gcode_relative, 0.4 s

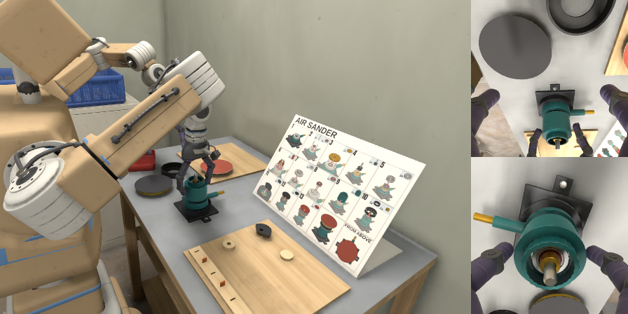R 391 -36 83, 0 1 -100, -97 -22 0, 75, tips 0 -46 146, 0 46 146. L 381 156 137, 0 -34 -94, 100 -1 0, 106, tips 0 61 146, 0 -61 147. Base. Camera 39 -721 524, 53 74 -41, 83 -56 5

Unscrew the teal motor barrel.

T1 G91 G1 X0.2 Y0.0 Z-0.2 A-0.1 B0.0 C-51.7 S75.3
T2 G91 G1 X0.0 Y0.0 Z0.0 A0.0 B0.0 C0.0 S105.8
